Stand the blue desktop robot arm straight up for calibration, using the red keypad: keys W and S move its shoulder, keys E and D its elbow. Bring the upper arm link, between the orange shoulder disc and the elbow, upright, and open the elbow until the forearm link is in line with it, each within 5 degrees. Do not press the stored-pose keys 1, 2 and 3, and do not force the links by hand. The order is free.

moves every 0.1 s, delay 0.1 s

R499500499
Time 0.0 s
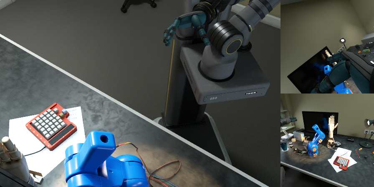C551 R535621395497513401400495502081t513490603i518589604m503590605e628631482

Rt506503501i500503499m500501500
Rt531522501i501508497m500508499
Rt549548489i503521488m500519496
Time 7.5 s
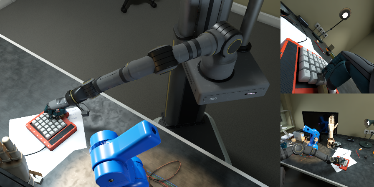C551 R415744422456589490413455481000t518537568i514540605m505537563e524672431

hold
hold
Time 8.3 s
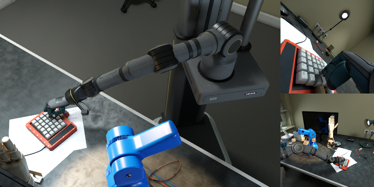C551 R415742422456589490413455481000t518537568i514540604m505537563e524670431

R503494477
R503500478
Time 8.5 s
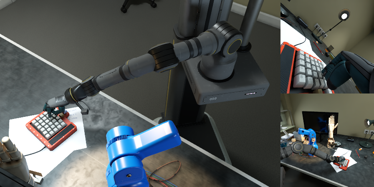C551 R415740421456589490413455481000t518537568i514540604m505537563e525669430

R502505486e505510491
R501511496
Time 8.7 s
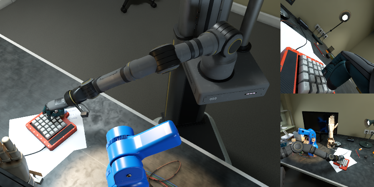C551 R416740417456589490413455481000t518537568i514540604m505537563e526669428

R500513498
R501511499e505521492
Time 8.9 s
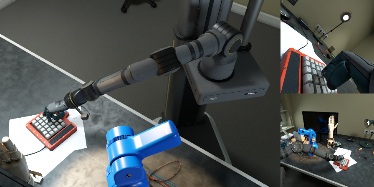C551 R416741416456589491413455481000t518537568i514540604m505537563e526671427

hold
R501502499i500501500
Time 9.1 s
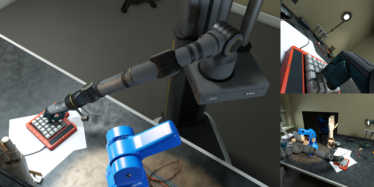C551 R416743416456589490413455481000t518537568i515540604m505537563e526674427

hold
hold
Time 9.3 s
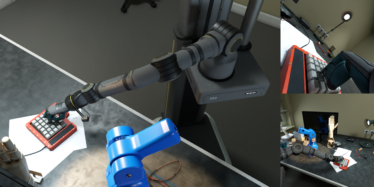C551 R416744416456589490413455481000t518537568i514540605m505537563e527676426

Ri500501500
hold
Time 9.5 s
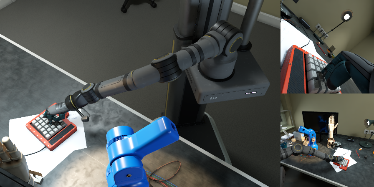C551 R416744416456589490413455481000t518537568i515539604m505537563e527676426

hold
hold
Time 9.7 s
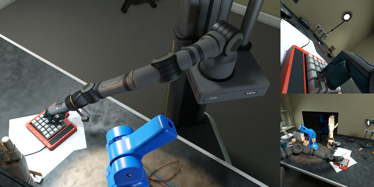C551 R416744416456589490413455481000t518537568i515539604m505537563e527676426

hold
hold
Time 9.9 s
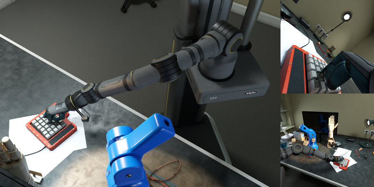C551 R416744416456589490413455481000t518537568i515539604m505537563e527676426

hold
hold
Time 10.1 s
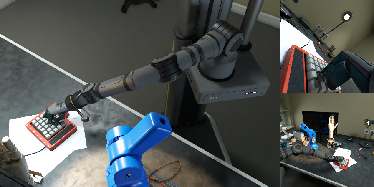C551 R416744416456589490413455481000t518537568i515539604m505537563e527676426

hold
hold
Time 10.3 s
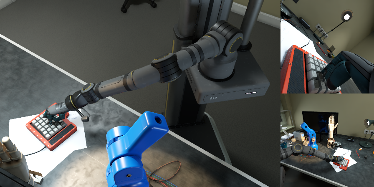C551 R416744416456589490413455481000t518537568i515539604m505537563e527676426

hold
Ri499502500
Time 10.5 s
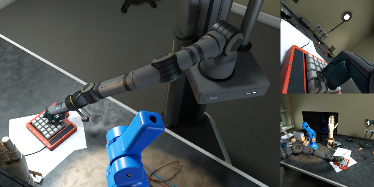C551 R416744416456589490413455481000t518537568i515539604m505537563e527676426

hold
hold
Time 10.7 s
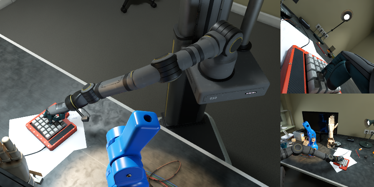C551 R416744416456589490413455481000t518537568i515539604m505537563e527676426

Ri499503501
hold
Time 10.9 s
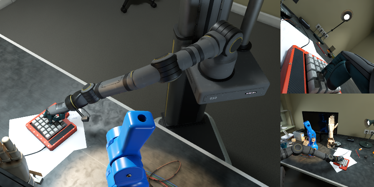C551 R416744416456589490413455481000t518537568i515539604m505537563e527676426

hold
Ri499503500
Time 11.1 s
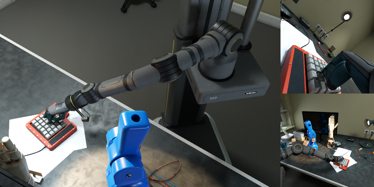C551 R416744416456589490413455481000t518537568i514540605m505537563e527676425

R500499499
R500492499
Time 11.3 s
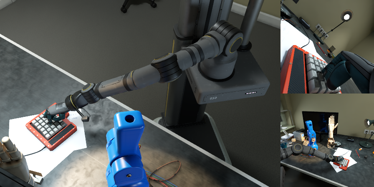C551 R416744416456589490413455481000t518537568i514541605m505537563e528676425

R500485499
R500485499
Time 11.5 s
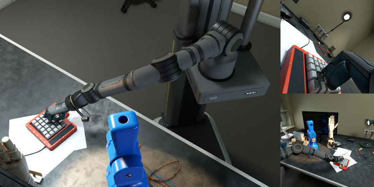C551 R416743416456589490413455481000t518537568i514540604m505537563e528676425

Ri500502500
Ri500501500
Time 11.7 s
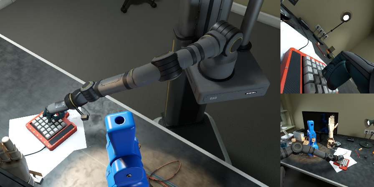C551 R416741416456589490413455481000t518537568i514540604m505537563e528674425

hold
R501499500i500501500
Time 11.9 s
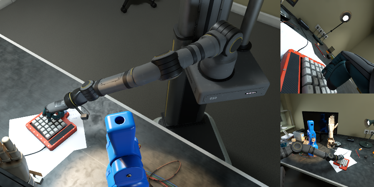C551 R416740416456589490413455481000t518537568i515539604m505537563e528673425

Ri500501500
Ri500501500
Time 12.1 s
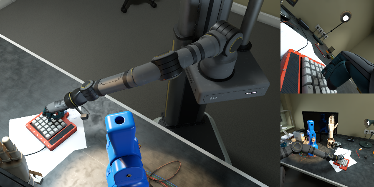C551 R416740416456589490413455481000t518537568i515538604m505537563e528673425

Ri499503501
hold
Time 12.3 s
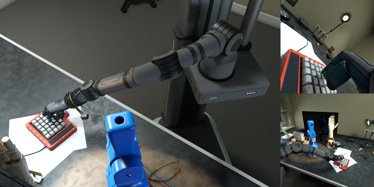C551 R416740416456589490413455481000t518536568i515537604m505537563e528673425

hold
R500499499i500501500
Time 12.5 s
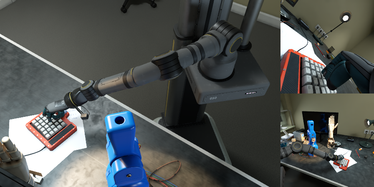C551 R416740416456589490413455481000t518536568i515539604m505537563e528673425

Ri500501500
hold
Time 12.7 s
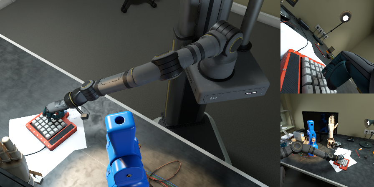C551 R416740416456589490413455481000t518537568i515539604m505537563e528673425

Ri500501501
R501499500i500501500
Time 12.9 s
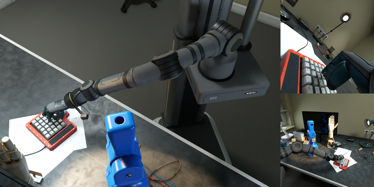C551 R416740416456589490413455481000t518537568i515538604m505537563e528673425

hold
Ri499502501
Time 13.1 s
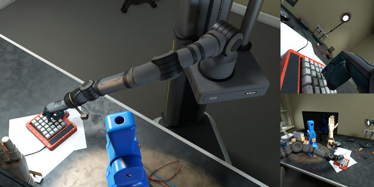C551 R416740416456589490413455481000t518537568i515538604m505537563e528673425

hold
R502492499
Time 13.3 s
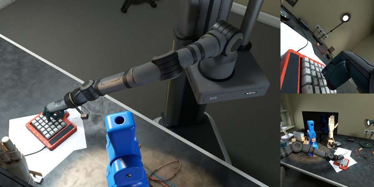C551 R416740416456589490413455481000t518537568i515539604m505537563e528673425

R505479500
R510464501
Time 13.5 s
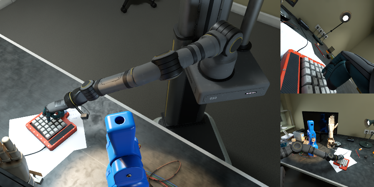C551 R416739416456589491413455481000t518537568i514541605m505537563e528672425

R517452503
R523448504e519447490
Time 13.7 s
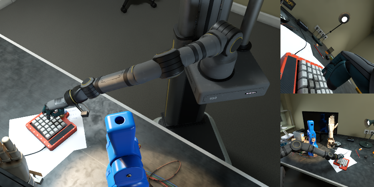C551 R417734416456589490413455481000t518537568i514541605m505537563e529668423

R526449505
R525456505
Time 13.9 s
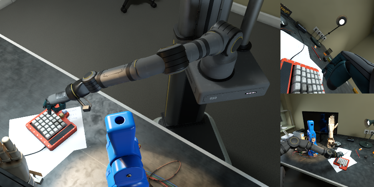C551 R420726417455589490413454481000t518537568i514541605m505537563e532660421

R521465504
R515476503
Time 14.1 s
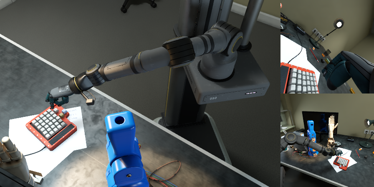C551 R424718418455589490413454481000t518537568i514541605m505537563e536652420

R509486501
hold
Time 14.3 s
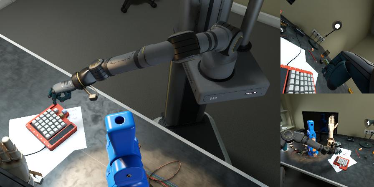C551 R427714418456589490413454481000t518537568i514541605m505537563e538647420

hold
hold
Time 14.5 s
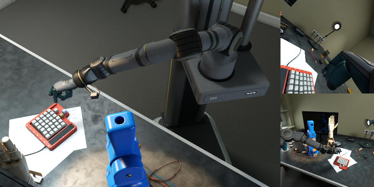C551 R428712418456589490413455481000t518537568i514541605m505537563e539646420

hold
Rt500501502i500502501
Rt499499515i499514503m499501509
Rt497484532i500531503m498512529
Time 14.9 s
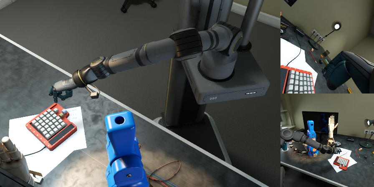C551 R428712419456589490413455481000t518537568i514541605m505537563e539645420

Rt496464534i501540500m498537540
Rt496455522i503537497m499549533
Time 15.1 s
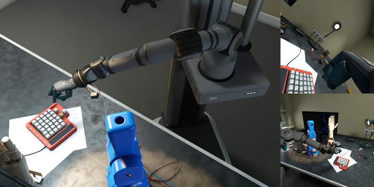C551 R428712419456589490413455481000t517536581i514551607m505537573e539645420

Rt497466508i504525496m500543516
Rt499480499m500522502
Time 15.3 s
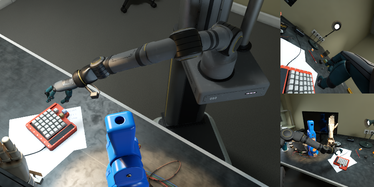C551 R428712419456589490413455481048t514509604i515575608m503565603e539645420

Rm500510499
hold
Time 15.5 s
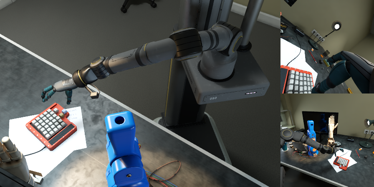C551 R428712419456589490413455481081t513493604i517586605m503586606e539645420

hold
hold
